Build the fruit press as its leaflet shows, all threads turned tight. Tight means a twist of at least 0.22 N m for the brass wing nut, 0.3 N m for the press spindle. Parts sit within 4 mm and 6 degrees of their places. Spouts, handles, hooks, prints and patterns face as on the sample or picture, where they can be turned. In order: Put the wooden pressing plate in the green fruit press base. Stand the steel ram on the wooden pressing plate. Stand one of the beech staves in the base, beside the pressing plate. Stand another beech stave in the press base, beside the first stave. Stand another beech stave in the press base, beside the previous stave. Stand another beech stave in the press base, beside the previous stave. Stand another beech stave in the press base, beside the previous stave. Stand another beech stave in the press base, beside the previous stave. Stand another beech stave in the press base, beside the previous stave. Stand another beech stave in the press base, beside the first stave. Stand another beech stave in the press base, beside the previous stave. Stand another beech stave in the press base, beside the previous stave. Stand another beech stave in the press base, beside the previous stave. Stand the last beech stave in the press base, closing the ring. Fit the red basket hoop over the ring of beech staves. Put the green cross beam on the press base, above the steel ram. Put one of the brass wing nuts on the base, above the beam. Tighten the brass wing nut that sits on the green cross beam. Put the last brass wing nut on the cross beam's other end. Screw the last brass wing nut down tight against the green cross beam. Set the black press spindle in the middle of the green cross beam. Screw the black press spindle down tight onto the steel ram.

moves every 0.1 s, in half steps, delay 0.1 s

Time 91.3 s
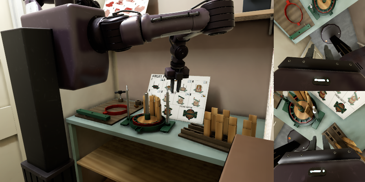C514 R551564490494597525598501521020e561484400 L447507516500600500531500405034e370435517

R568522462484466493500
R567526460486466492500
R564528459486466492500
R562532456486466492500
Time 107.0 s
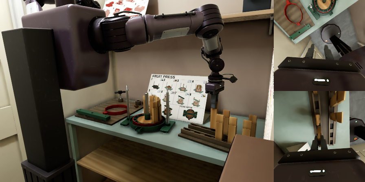C514 R594579483500600500429500430008e561481421 L447507516500600500531500405034e370435517

R414444519498472501500
R399458523498468501500
R397468522500468500500
R395478519500468500500e496482512
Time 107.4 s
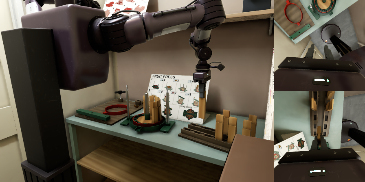C514 R576568488500600500445500417008e561477418 L447507516500600500531500405034e370435517

R392482518500466500500e494480517
R391488516500468500500
R390494514499468503500
R391500516499468503500
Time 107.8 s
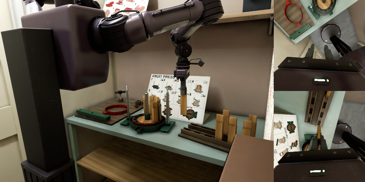C514 R552565492501600500467500406008e560474423 L447507516500600500531500405034e370435517

R393506520500468500500
R394512521500468500500
R394516526500468500500
R401522533500472500500e469498584
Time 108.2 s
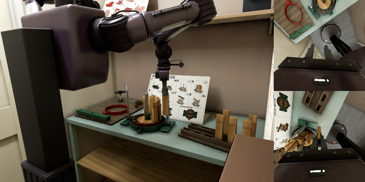C514 R529567497500600500491500400008e557474435 L447507516500600500531500405034e370435517

R409530543500476496500
R426540556501486483500
R444548562503496475500
R467550546503500477500
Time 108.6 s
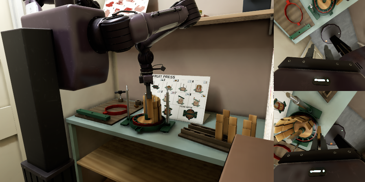C514 R511575508509600500506500400008e544475459 L447507516500600500531500405034e370435517

R487544524502500485500
R500524507
hold
hold
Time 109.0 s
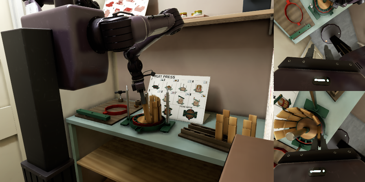C514 R508583513518598501506500400008e539479465 L446507517500600500531500405034e370435517

hold
hold
hold
R501500497
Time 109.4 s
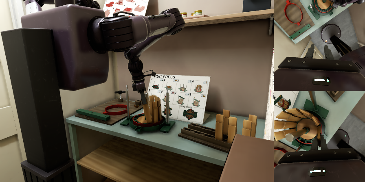C514 R508583513518598501506500400008e539479465 L446507516500600500531500405034e370435517

R502500496
hold
hold
hold
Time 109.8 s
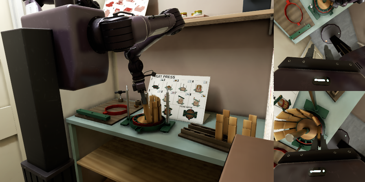C514 R508583513518598501506500400008e539479465 L446507516500600500531500405034e370435517

hold
R498508497
R495516496500502500500
R493512492
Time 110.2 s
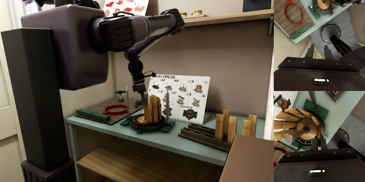C514 R508585512518598501505500400008e539480465 L446507516500600500531500405034e370435517

R492502491501500502500
R505500492501500513500
R520504495498500524500
R527510498498500527500
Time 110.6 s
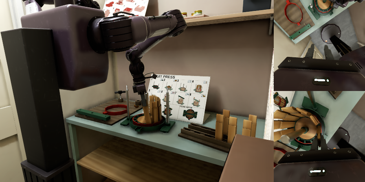C514 R509586512509600501505501400008e544481461 L446507516500600500531500405034e370435517

R522516498498500520500
R513520499
R504520500498500501500
R502512499
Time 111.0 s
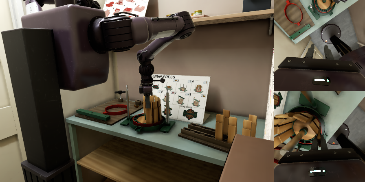C514 R512590512499600500505500400008e547484457 L447507516500600500531500405034e370435517

hold
hold
hold
R501502497501500497512
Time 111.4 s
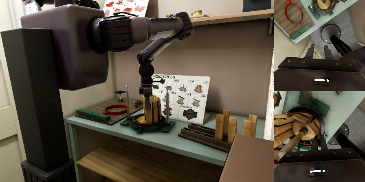C514 R512590512499600500505500400008e547484457 L446507516500600500531500405034e370435517

hold
hold
hold
R499498498
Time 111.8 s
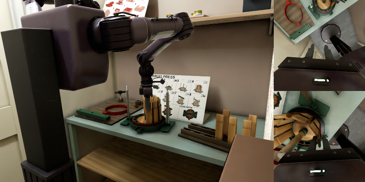C514 R513591512500600500505500400020e547485457 L447507516500600500531500405034e370435517

hold
hold
hold
hold
R499466498
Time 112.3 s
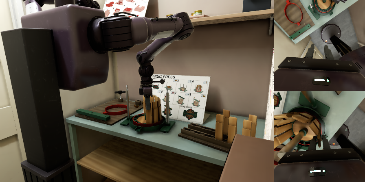C514 R513591512500600500505500400020e547485458 L446507516500600500531500405034e370435517

R501436497
R514424492
R529426485
R557444475500506500500
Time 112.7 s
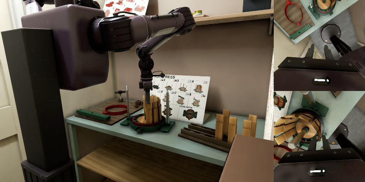C514 R515578511500600500505500400020e549476452 L446507516500600500531500405034e370435517

R583466464500512500500
R595482457498520501500
R598490458500526500500e524492439
R598496458501530497500e520498444
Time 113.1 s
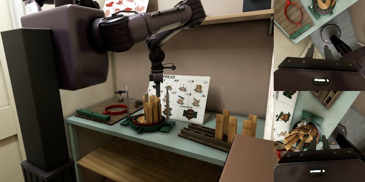C514 R533571504500600500494500400020e556474437 L447507516500600500531500405034e370435517

R595498457500530496500
R597504456498530492500
R597508456497530490500
R595510457497530490500
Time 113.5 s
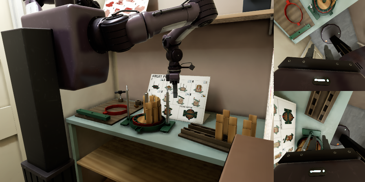C514 R555572495504600499471500404020e560475426 L447507516500600500531500405034e370435517

R597512456496530489500
R597514456496530489500
R595514457495530491500
R594512455495530491500e500506504
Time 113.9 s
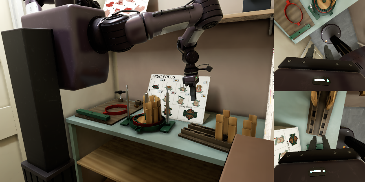C514 R577575485510599494450500414020e561478421 L447507516500600500531500405034e370435517

R594512455494528490500e499504510
R594512458494528490500
R588514459496526493500
R571514467497516495500
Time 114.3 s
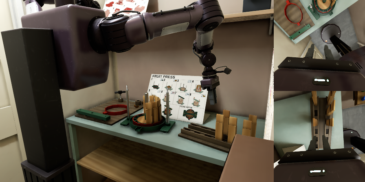C514 R598578476514598487432500427020e561480423 L447507516500600500531500405034e370435517

R549510477
R522504489
hold
R497496499
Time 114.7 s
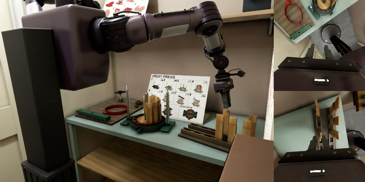C514 R608581472514598485429500430020e561482425 L447507516500600500531500405034e370435517

R497496499
R497502499
R496524500
R496546500
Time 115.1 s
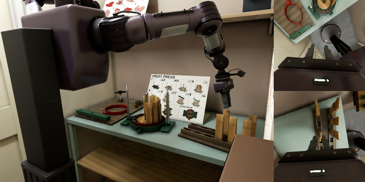C514 R608581472515598485429500430020e561483425 L447507516500600500531500405034e370435517

R495552499
R496542500
R496522500500500500500
hold
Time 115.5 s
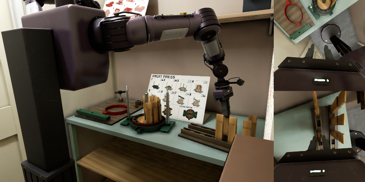C514 R607592472515598485429500430020e561488428 L447507516500600500531500405034e370435517

R495498499
R496498498500500500480
hold
hold
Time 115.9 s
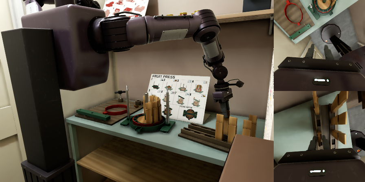C514 R607592472514598485429500430020e561488428 L447507516500600500531500405034e370435517

hold
hold
hold
hold
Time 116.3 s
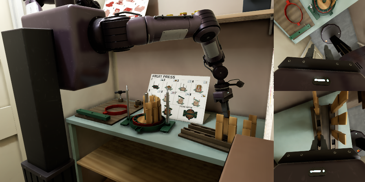C514 R607592472514598485429500430008e561488428 L447507516500600500531500405034e370435517

hold
hold
hold
R495494499
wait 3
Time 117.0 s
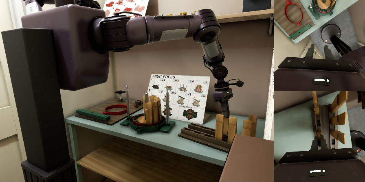C514 R607592472514598485429500430008e561487428 L447507516500600500531500405034e370435517

R496466498
R493436500
R482422506
R466426509500504500500
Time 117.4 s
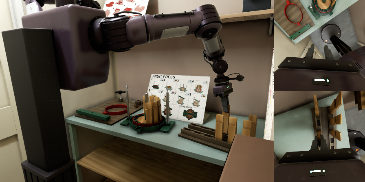C514 R606581473515598485429500430008e561482424 L447507516500600500531500405034e370435517

R437438519500514500500
R413454526500526500500
R403466528500532500500e494480517
R397472526500536500500e490472527
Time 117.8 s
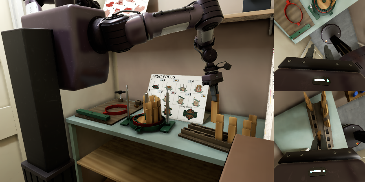C514 R589570478512598483418500443008e560477423 L447507516500600500531500405034e370435517

R396478525500536500500e488468530
R392484522498536501500e487474533
R390488519498538501500e487478533
R392492518500538500500e488484530
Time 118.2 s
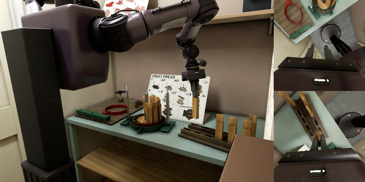C514 R566567483507598480405500467008e558471429 L447507516500600500531500405034e370434517

R394496517501538502500e486484534
R393498515501538502500e484482535
R391502516500536500500e487494536
R391504516500536500500e484496540
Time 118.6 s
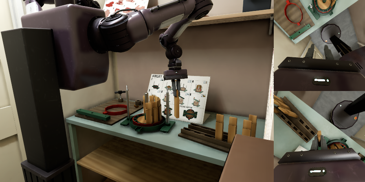C514 R543567487501598479400500495008e555468435 L447507516500600500531500405034e370435517

R392506518500538500500e480494545
R394508521500538500500e480504549
R397512527500536500500e482520552
R399512534501538502500e479522554
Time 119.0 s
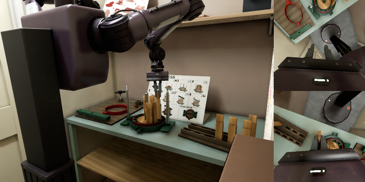C514 R520569492496598479402501522008e551469446 L447507516500600500531500405034e370435517

R406514545501538502500
R412514555502536499500
R423516567502536499500
R439516581500538500500
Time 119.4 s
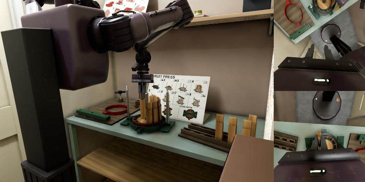C514 R500572504490598482412500548008e543474459 L447507516500600500531500405034e370434517

R459514592501538502500
R477512598503536501500
R491512598503534498500
R502512597506534494500
